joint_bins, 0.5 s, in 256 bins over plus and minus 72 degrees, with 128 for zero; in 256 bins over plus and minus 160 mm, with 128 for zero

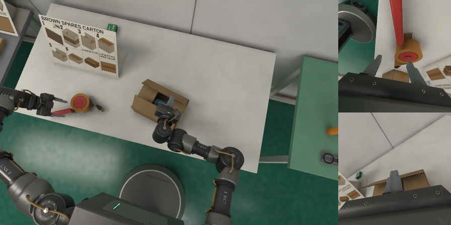R joints 64 9 -95 98 14 -85 -83, 627 36 218, 90 7 -43, -7 -96 -28, 0. L joints 79 78 -107 71 -55 40 10, 419 583 114, 15 -54 -83, 98 21 4, 68. Torso joints 790. Base. Camera 337 -47 1271, 20 7 -98, 31 -95 0

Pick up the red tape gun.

134 112 120 108 119 116 123 0 113 139 133 115 144 144 147 157 128 128 128 128
